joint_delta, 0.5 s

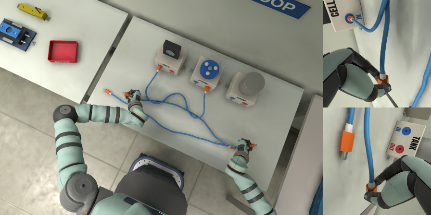R joints 31 61 -50 116 26 -83 39, 491 -329 58, 35 -69 -63, 83 54 -14, 4, tips 13 28 104, 13 51 106, 6 38 53. L joints 55 57 -76 112 54 -118 86, 475 311 63, 1 77 -64, -98 13 14, 4, tips 16 -28 104, 13 -50 105, 6 -38 53. Torso joints 271. Base. Camera 287 47 1214, 17 7 -98, 41 -91 0

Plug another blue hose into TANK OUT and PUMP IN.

R479585477584459630426496t500509497i501490496m500500500 L536520440594390620375496t498493498i501507498m500501501 T499 B500500500
